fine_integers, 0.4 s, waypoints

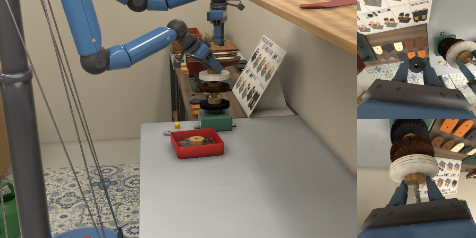R 601 -85 237, 69 17 -71, -24 97 0, 48. L 679 77 308, 0 0 -100, -54 -84 0, 38. Base. Camera -56 -1913 682, 25 91 -32, 96 -28 -4
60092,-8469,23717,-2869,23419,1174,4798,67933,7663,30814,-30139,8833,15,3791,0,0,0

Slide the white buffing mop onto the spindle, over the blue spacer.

60087,-8478,23583,-2769,23410,1116,7011,68001,7656,30781,-30140,8833,17,2849,16,-42,0
